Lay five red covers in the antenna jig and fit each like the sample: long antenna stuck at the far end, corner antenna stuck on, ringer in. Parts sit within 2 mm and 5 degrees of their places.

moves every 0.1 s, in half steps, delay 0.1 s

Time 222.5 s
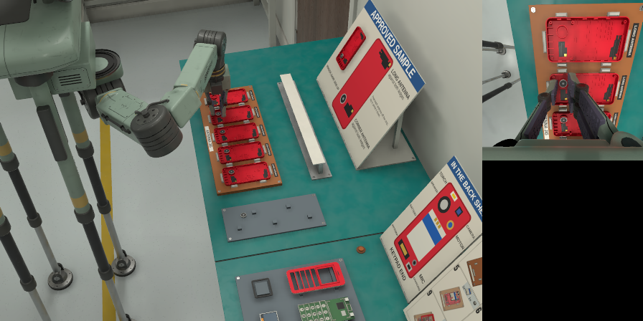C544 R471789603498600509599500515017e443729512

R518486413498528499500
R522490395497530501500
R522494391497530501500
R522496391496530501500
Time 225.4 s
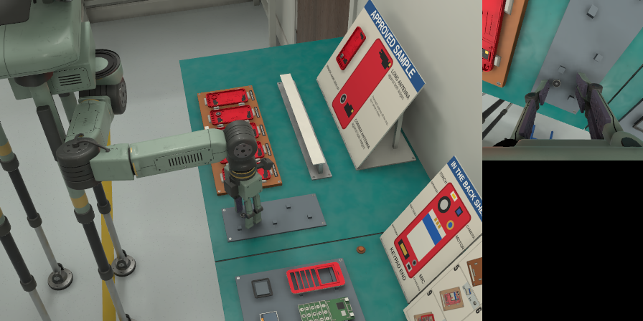C544 R491791502500600500560500420047e401736495

R500508500
hold
R500502500499500502490
R500502500499500502490
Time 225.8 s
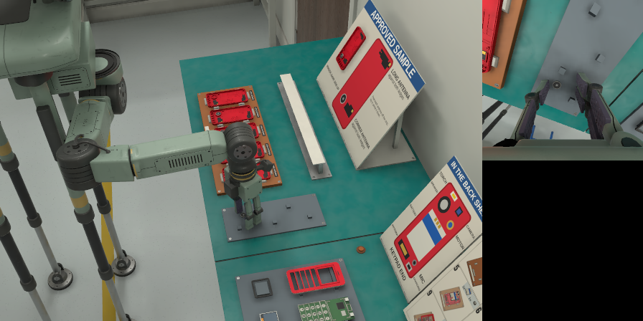C544 R491793502500600500560500420047e401737495

R500502500500500500490
R500502500500498500490
R500502500500498500471
R500504500500500500500
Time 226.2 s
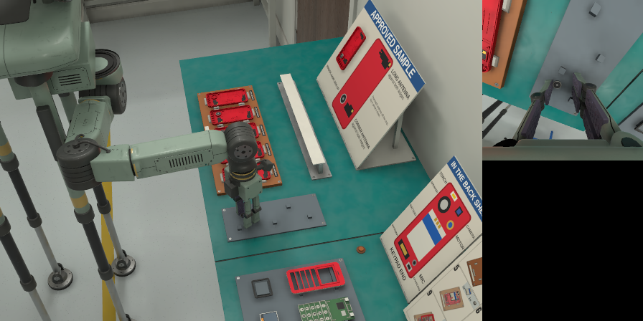C544 R491792502500600500561500421033e401737495

hold
R500502500
hold
hold
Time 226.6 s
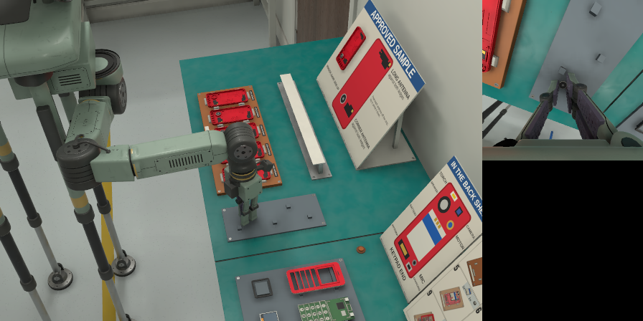C544 R491793502500600500561500420013e401737495

hold
R500502500500500500496
R500502500500500500504
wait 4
R499488504500496500500
R497478514500492500500
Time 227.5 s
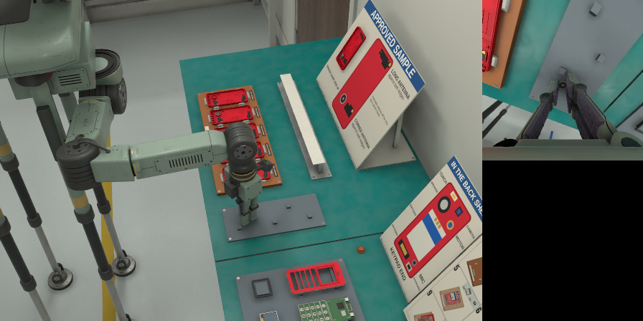C544 R491793502500600500561500421013e401737495

R492474542501484498500
R487480572501478498500
R482486593503476499500
R479490607503474499500
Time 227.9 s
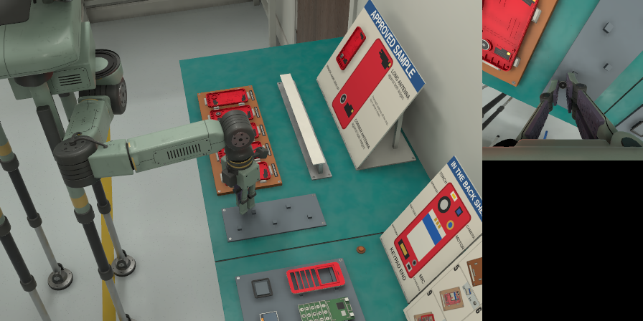C544 R490789508501600500567499426013e400735496

R478492609503474499500
R478492609504474499500
R480494610504474501500
R480496610504476501500
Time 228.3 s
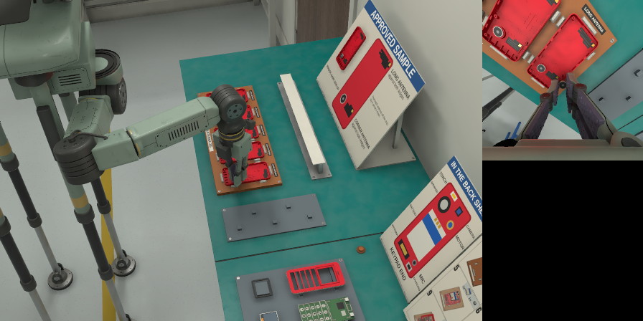C544 R485786533502600501581499442013e401733496

R479496612503476499500
R477496613504474499500
R478498609504474499500
R480498610504474499500
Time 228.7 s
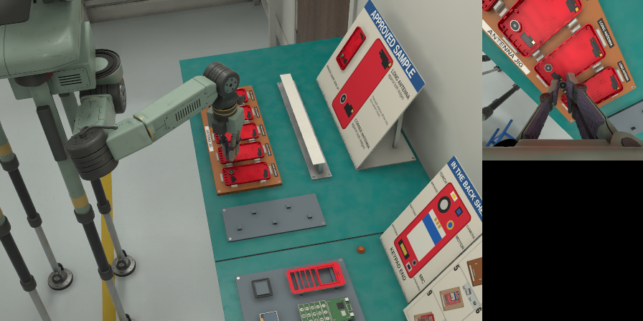C544 R480785556502600503590500457013e409731498

R478498609503474499500
R478498609504476499500
R478500609504476499500
R480500610504474501500
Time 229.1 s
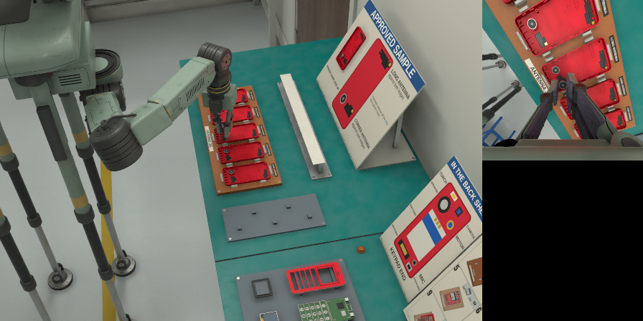C544 R475785580502600505597499475013e423728502

R479502612504474501500
R478502609504476499500
R479504607504476499500e596512564
R480504603504474499500e595520568
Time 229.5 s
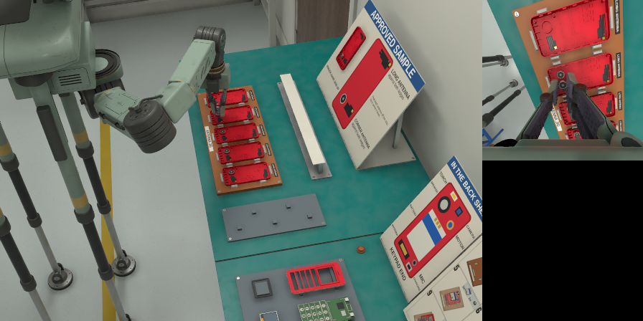C544 R471785603500600507600500493013e442725513

R485508590504474501500e578512566
R486508569502476501500e556502556
R492512542503484499500
R498514518503490499500
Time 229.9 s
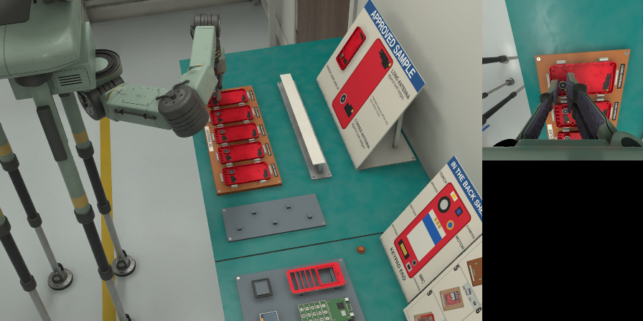C544 R467787622498600508599501512013e459727527

R500512506
hold
hold
hold
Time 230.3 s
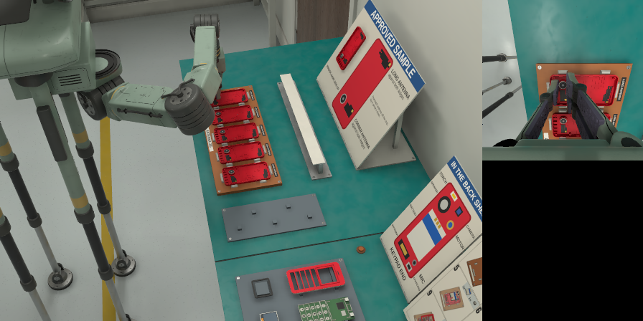C544 R467789625499600509599500517013e461728529

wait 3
R501502498
R501504498
hold
R500502500500500500510
R500500500500500500505
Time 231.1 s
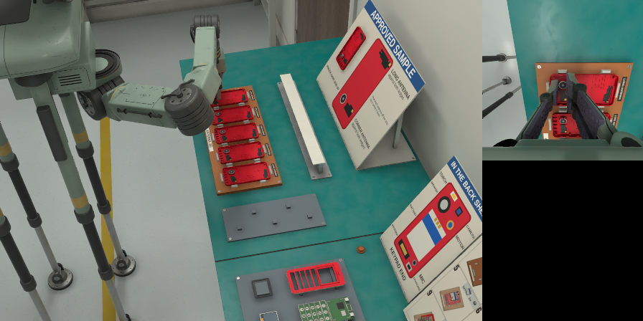C544 R467789624499600509599500516013e461728528

hold
hold
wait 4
R500502500
hold
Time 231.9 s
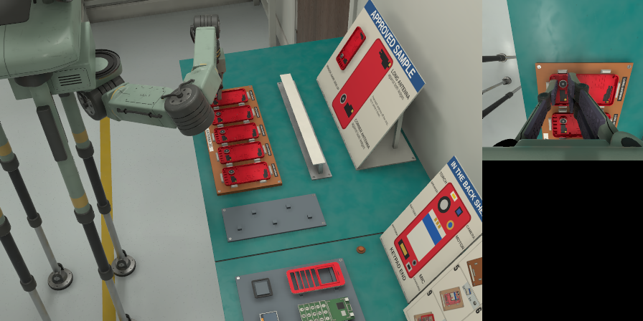C544 R467789624499600509599500516018e461728528

R502502501
R504502499
hold
hold
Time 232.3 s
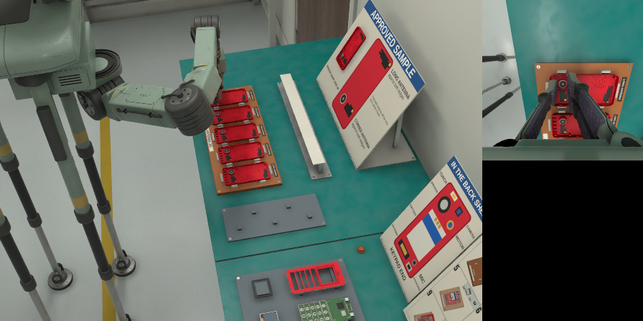C544 R467790624499600509599500517017e461728529

R500498500
R500496500
hold
hold
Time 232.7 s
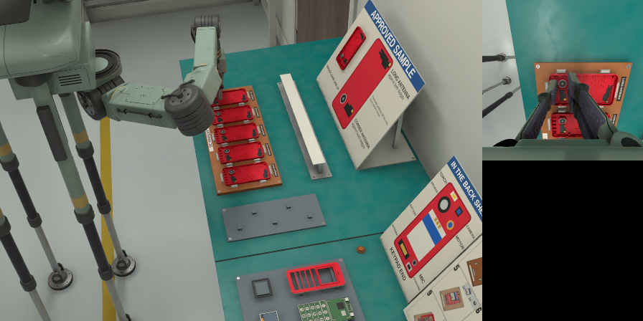C544 R467789624499600509599500516018e461728528

hold
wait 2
R501486498490500499500
R501468498482500498540e517474536
R501444498484500497540e511474529
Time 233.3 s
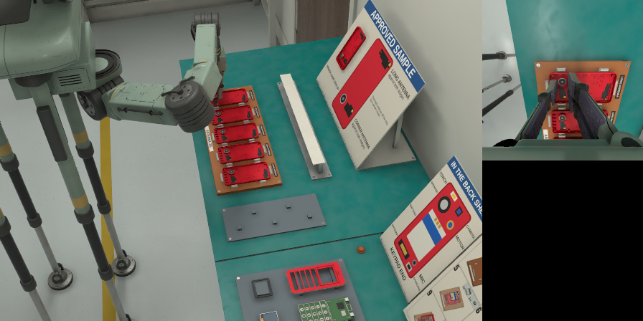C544 R468788624499600507599500516018e461727530

R501426492494500498540
R502410482498500499540
R505402474499500502540
R508404460499500502540
